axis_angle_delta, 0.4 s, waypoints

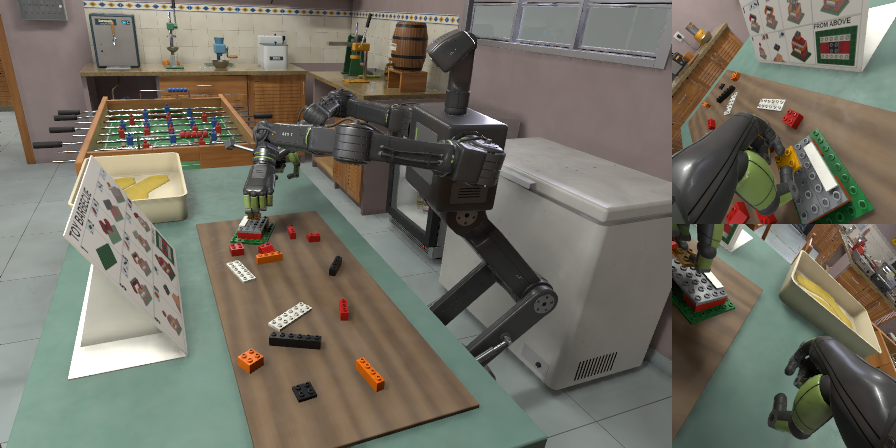R 488 -174 87, 1 -1 -100, 100 5 1, 15, tips 17 26 107, 17 68 108, 7 44 74, -10 40 66, -21 39 59. L 582 59 70, -1 0 -100, -30 -95 0, 8, tips 18 -31 107, 18 -62 108, 6 -45 63, -11 -43 56, -22 -42 51. Base. Camera 606 1221 581, -19 -89 -42, -98 19 4

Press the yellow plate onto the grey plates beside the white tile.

right position: 0.0 -0.2 0.0; rotation: -0.59 0.75 0.29 0.3; gripper: 1.5; thumb: 0.0 0.0 0.0; index: 0.0 0.0 0.1; middle: 0.0 0.0 0.0; ring: 0.0 0.0 -0.1; little: 0.0 0.0 0.0
left position: 0.1 -1.5 -0.8; rotation: -0.30 -0.13 0.94 1.5; gripper: 0.0; thumb: 0.1 -1.0 -0.5; index: 0.2 0.9 -0.5; middle: 0.0 0.0 0.1; ring: 0.0 0.0 0.0; little: 0.0 0.0 0.0
base: 0.0 0.0 0.0
